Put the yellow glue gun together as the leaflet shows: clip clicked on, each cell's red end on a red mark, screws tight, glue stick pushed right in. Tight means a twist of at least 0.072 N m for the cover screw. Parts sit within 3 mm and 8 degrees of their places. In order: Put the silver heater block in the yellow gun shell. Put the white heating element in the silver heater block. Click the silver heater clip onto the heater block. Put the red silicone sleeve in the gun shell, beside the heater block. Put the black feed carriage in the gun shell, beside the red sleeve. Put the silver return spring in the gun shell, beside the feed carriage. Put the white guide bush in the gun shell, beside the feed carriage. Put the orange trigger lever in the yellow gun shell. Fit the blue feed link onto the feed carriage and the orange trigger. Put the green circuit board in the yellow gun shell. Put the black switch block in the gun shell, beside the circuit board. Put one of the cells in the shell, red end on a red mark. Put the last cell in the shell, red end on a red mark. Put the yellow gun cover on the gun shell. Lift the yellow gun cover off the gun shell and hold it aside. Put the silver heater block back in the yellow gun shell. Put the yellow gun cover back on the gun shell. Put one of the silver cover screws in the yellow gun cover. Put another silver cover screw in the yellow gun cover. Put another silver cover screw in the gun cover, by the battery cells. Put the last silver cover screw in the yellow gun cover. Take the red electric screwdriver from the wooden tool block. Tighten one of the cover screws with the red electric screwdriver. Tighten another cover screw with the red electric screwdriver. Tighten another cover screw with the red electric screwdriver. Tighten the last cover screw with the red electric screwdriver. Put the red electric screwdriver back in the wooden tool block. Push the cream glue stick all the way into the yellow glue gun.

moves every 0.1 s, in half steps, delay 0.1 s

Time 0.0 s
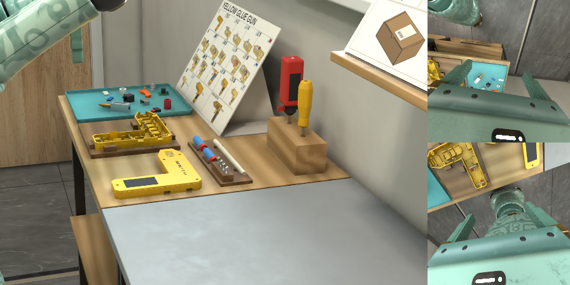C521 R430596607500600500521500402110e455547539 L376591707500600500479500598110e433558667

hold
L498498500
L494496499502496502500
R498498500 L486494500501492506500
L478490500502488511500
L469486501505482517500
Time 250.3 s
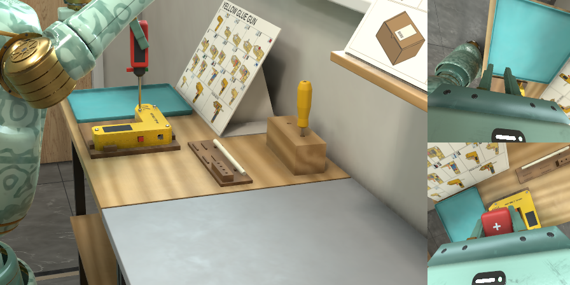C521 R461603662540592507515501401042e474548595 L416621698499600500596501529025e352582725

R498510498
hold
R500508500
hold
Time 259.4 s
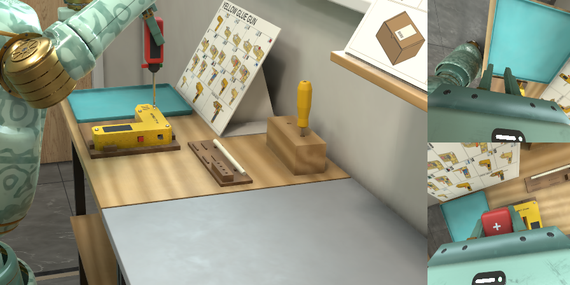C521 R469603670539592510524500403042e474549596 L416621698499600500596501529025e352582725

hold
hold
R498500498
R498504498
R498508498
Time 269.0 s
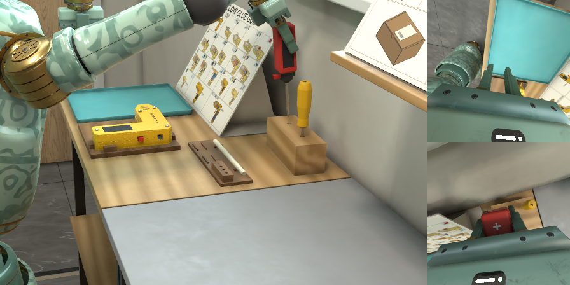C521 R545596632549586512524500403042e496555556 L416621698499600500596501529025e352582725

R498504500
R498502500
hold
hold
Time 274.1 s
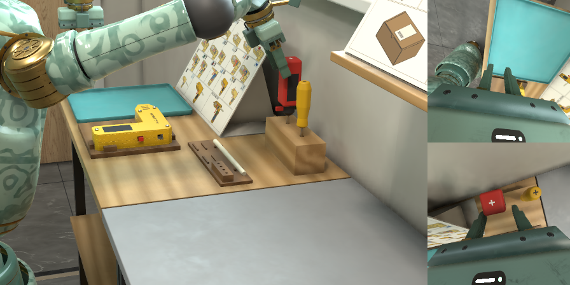C521 R539608628541590512523503403056e498560551 L416621698499600500596501529025e352582725

R458494487496526524500
R456500485497534530500
R451508480498540536500
R449518476501544541500
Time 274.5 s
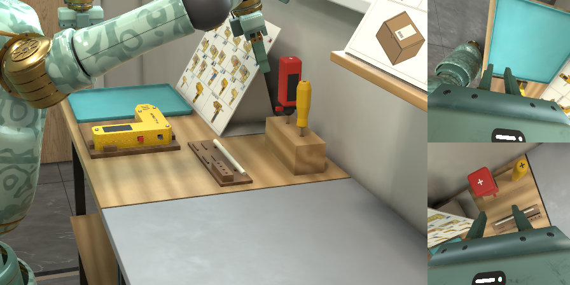C521 R529606625527596503504502400056e497557552 L416621698499600500596501529025e352582725

R458532473505546543500
R466542472509546542500
R476550474514546541500
R486554475516544539464
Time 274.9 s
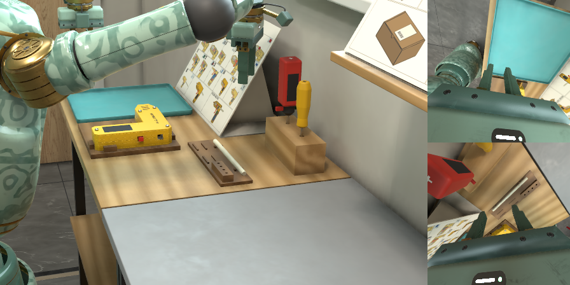C521 R519612619497600503468502405056e499563548 L416621698499600500596501529025e352582725

R490556476520544538500
R492556476524546536500
R492556474527546533500
R494558475529546531500
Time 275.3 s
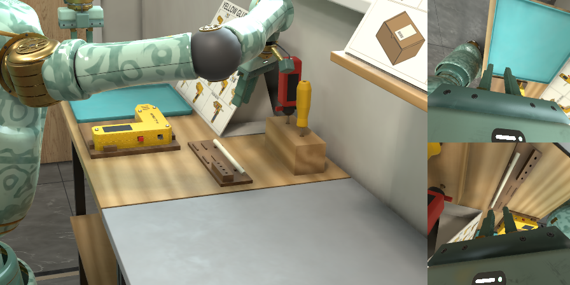C521 R517625614473593523437501422020e502577535 L416621698499600500596501529025e352582725

R494556477534546528500
R494554477537546524500
R493550479533542520500
R495544483530534513500
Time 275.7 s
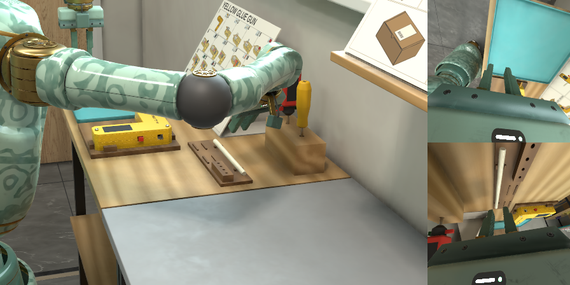C521 R515638609467577554414500449020e496591516 L416621698499600500596501529025e352582725

R496534485525526508500
R498524489517520507500
R499516494510510504500
R498512498
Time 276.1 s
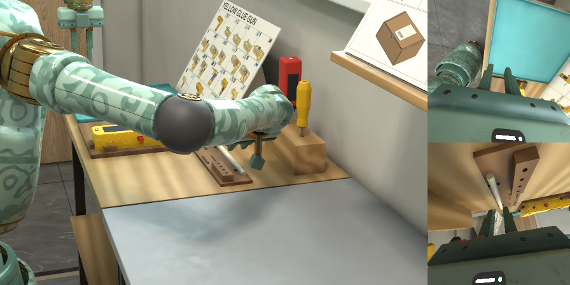C521 R514646606475563573405499468020e490596505 L416621698499600500596501529025e352582725

R498508500
R498504500
hold
hold
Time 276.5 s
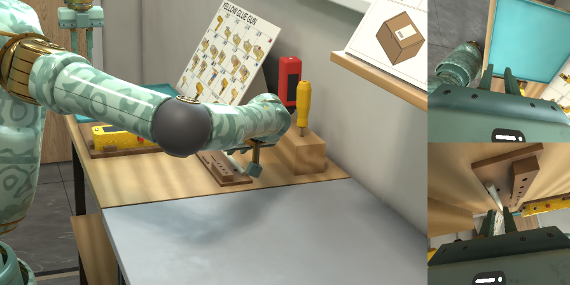C521 R514648605475562574405500469020e489596505 L416621698499600500596501529025e352582725

R500500502
hold
hold
hold
R499512496
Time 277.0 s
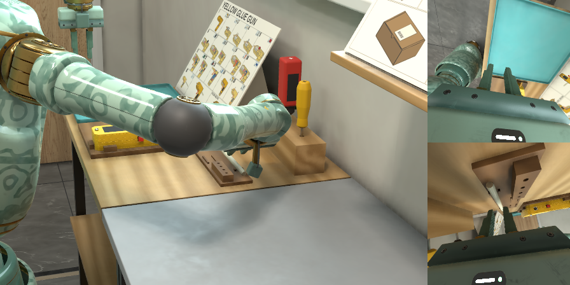C521 R514648606475562574405500469020e490596505 L416621698499600500596501529025e352582725

R499522494498500498500
R499522496
R498520498
R498514500
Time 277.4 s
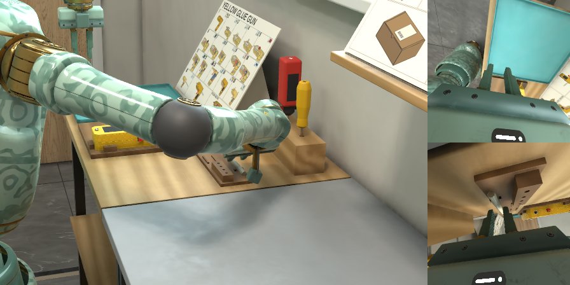C521 R514652605476563574405500469020e489597505 L416621698499600500596501529025e352582725

R500506500
hold
hold
R498500500500500500480
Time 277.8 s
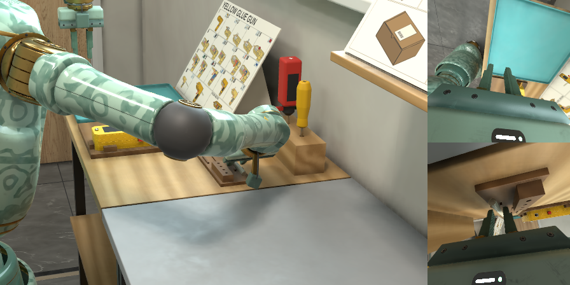C521 R514654605476563574405500469020e490598505 L416621698499600500596501529025e352582725

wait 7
R500500500
hold
hold
R500484498
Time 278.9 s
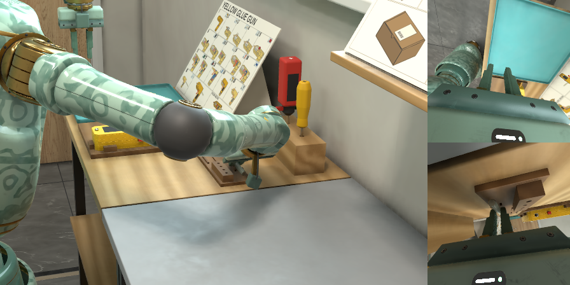C521 R514654605476563574405500469010e490598505 L416621698499600500596501529025e352582725

R496470497
R473466492
R446470485500502502500
R430482480
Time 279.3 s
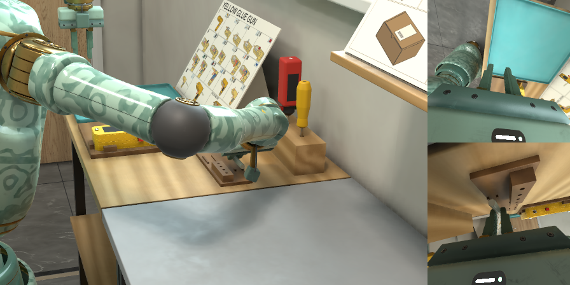C521 R513650605476563574405500469010e488596503 L416621698499600500596501529025e352582725

R424492480
R422498479
R424500480
R434502481
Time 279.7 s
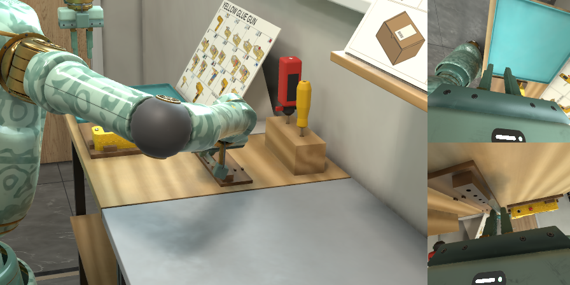C521 R496647600477563574405500470010e481593494 L416621698499600500596501529025e352582725

R448502485
R461506490
R475510494
R488510496
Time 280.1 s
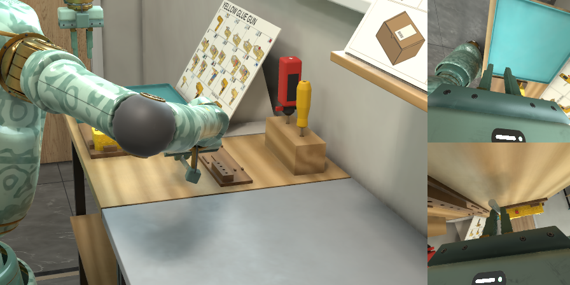C521 R484648596477563574405500470010e476590489 L416621698499600500596501529025e352582725

R494506499
R497504504500502500500
R497500504
hold
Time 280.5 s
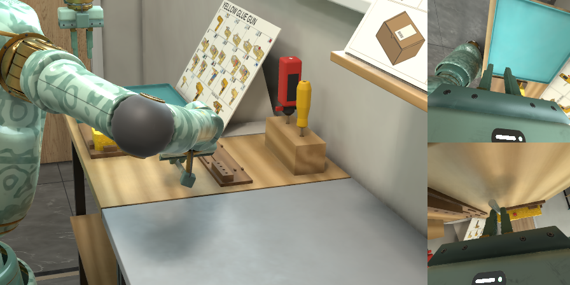C521 R482649596477563574404499471010e476591489 L416621698499600500596501529025e352582725

R500498500
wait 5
R500498502
R497498504
R497498506498498500500
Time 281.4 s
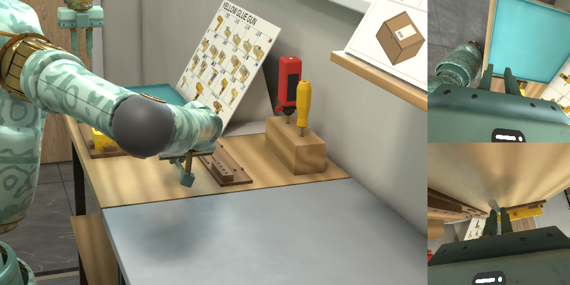C521 R482649597477563574404500471010e476591489 L416621698499600500596501529025e352582725

R496498510
R496498512500500500500
R494498509
R494498509
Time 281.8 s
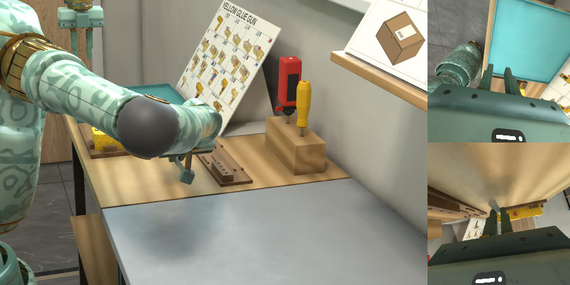C521 R481649599476563574405499470010e477592491 L416621698499600500596501529025e352582725

R496500510
R496500510
R496498512
R496498512
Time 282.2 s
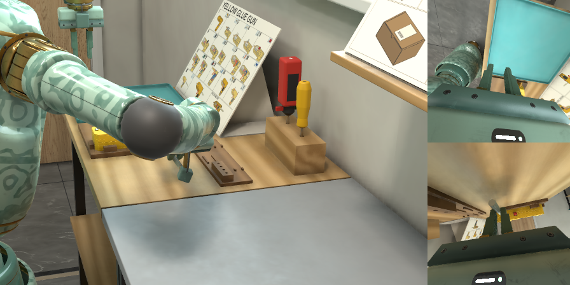C521 R481649600477563574405500470010e479593492 L416621698499600500596501529025e352582725

R496500510
R496500510
R494498509
R496498510
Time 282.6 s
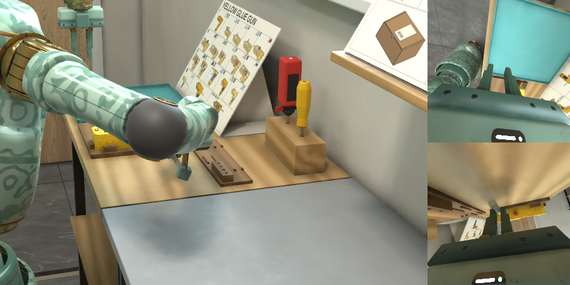C521 R480649603477563574405499470010e481594494 L416621698499600500596501529025e352582725

R496498510
R496500510
R494500511
R496500512
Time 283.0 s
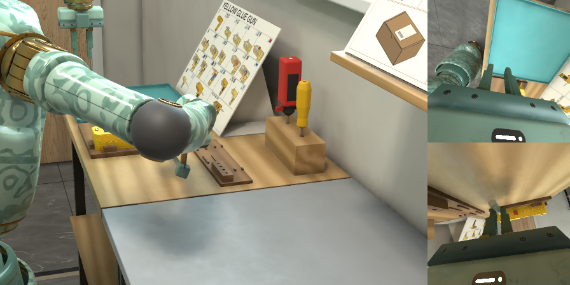C521 R479649606477563574405500470010e482595495 L416621698499600500596501529025e352582725

R496498510
R496498510
R494498509
R496498510
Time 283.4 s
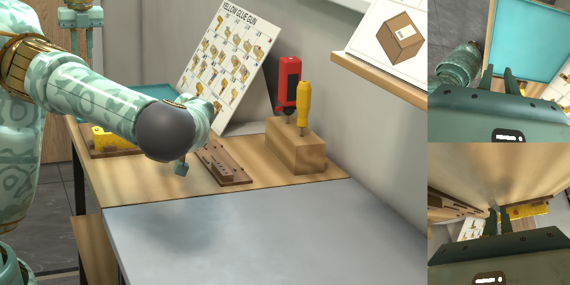C521 R478649608477563574405500470010e484596497 L416621698499600500596501529025e352582725

R496500510
R496500512
R496498510e510496514
R496498510e509496510
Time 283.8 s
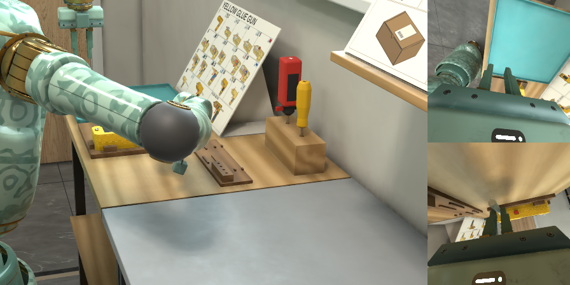C521 R478649610477563574405500470010e485597499 L416621698499600500596501529025e352582725

R496498510498500500500
R494500509
R496500512
R496500512
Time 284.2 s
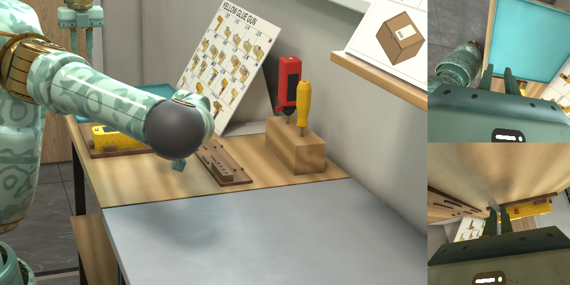C521 R477649613477564573405499470010e487596502 L416621698499600500596500529025e352582725

R496498510
R496498510
R496498510
R496500510
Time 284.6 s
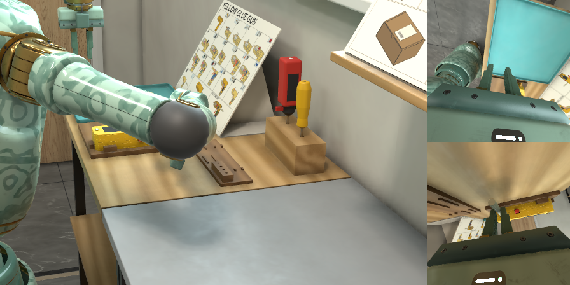C521 R476649615477564573405499470010e489597504 L416621698499600500596501529025e352582725

R494500509
R494500509
R496498510
R496498510
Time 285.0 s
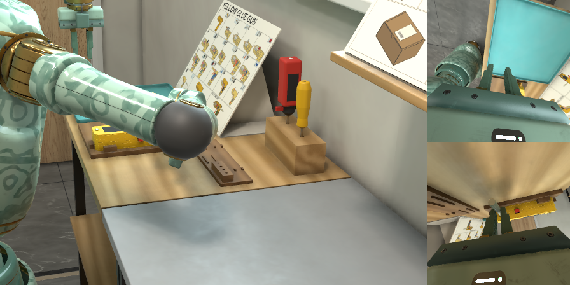C521 R475649617477564573405500470010e490598506 L416621698499600500596501529025e352582725

R496498512
R496500510
R496500510
R496498510
